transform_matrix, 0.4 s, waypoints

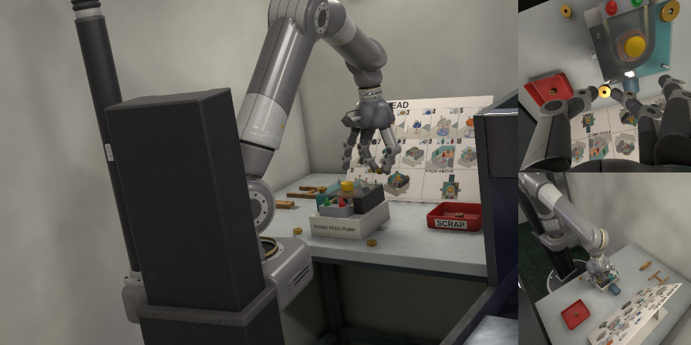R 614 -98 154, 1 0 -100, 48 88 0, 19, tips 0 -23 176, 30 99 174, 0 20 178, -30 99 175. Camera -987 -661 597, 84 48 -24, 46 -87 -16
matrix: -0.876 0.482 0.006 0.614 0.482 0.876 0.000 -0.098 -0.005 0.003 -1.000 0.154; gripper: 0.019; thumb: 0.000 -0.023 0.176; index: 0.030 0.099 0.174; middle: 0.000 0.020 0.178; ring: -0.030 0.099 0.175

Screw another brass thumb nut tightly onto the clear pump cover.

matrix: -0.938 -0.346 0.005 0.624 -0.346 0.938 -0.001 -0.028 -0.004 -0.003 -1.000 0.172; gripper: 0.004; thumb: 0.000 -0.014 0.173; index: 0.030 0.095 0.176; middle: 0.000 0.006 0.173; ring: -0.030 0.096 0.176
